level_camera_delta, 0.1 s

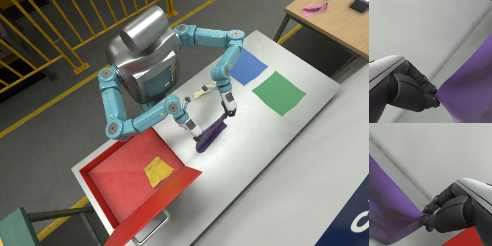R 25 819 267, 9 99 -12, 70 -15 -70, 0, tips 16 48 123, 23 55 127, 4 43 124. L 189 818 389, 8 99 -12, -47 15 87, 0, tips 12 -42 125, 21 -48 125, 6 -50 127. Base. Camera 1039, -4 92 39, 100 4 0

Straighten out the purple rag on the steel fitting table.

R488519517504500503501t502526486i496476489m501494496 L488519516503499502500t507468484i498520490m499513493 B500500500
